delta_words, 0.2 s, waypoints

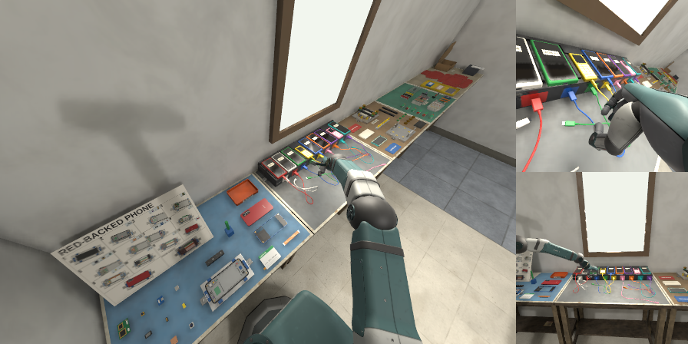R 346 738 624, -12 99 6, 38 -1 92, 9, tips 18 30 107, 18 64 108, 6 43 74. Base. Head 52 50. Camera 825, 0 77 64, 100 0 0

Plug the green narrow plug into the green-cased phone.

R left 1 down 4 away 1 tipnear 2 ccw 8 tipright 5 open 1t500499500i500500500m500500500 B500500500
